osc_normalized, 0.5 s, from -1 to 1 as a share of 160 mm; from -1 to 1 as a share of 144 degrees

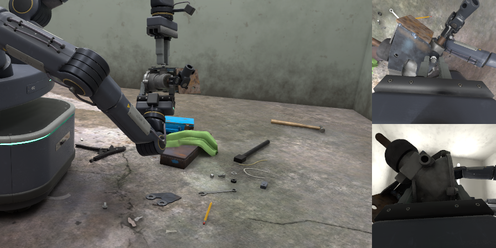R 528 42 394, 0 66 75, -98 15 -14, 77. L 539 -10 458, 10 -23 -97, -43 -89 17, 21. Camera 612 -1168 612, 1 96 -28, 100 2 9

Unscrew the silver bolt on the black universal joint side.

[0.000, 0.000, 0.000, 0.000, 0.000, 0.000, -0.22, 0.000, 0.000, 0.000, 0.000, 0.000, 0.000, 1.00]
